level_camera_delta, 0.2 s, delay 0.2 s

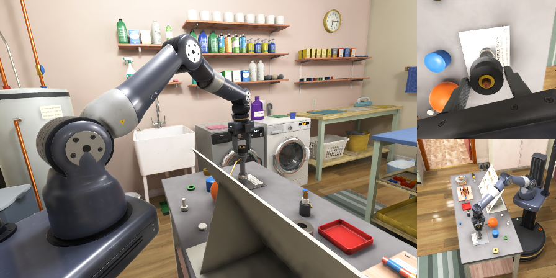R 132 249 849, 0 100 0, 87 0 49, 61. Base. Camera 1216, -2 23 97, 100 7 0

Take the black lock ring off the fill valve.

R499501500500603499500
